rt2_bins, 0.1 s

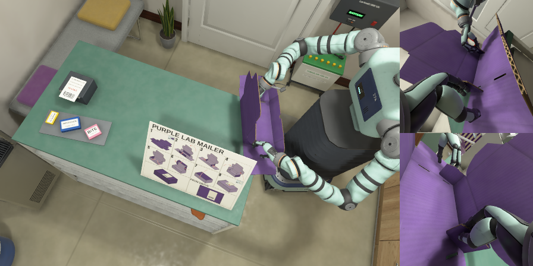R 531 -65 921, 18 -1 -98, 70 71 12, 0, tips 12 32 103, 18 41 105, 2 41 104. L 506 172 914, 34 -18 -92, -54 77 -35, 40, tips 13 -13 104, 18 -65 106, 3 -66 105. Base. Camera 872 575 2101, -8 -38 -92, -100 1 8

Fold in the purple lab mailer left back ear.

0 128 128 128 128 128 128 255 128 128 128 128 128 128 128 128 128 127 123 128 128 129 124 128 128 128 128 128 128 128 128 128 128 128 128 128
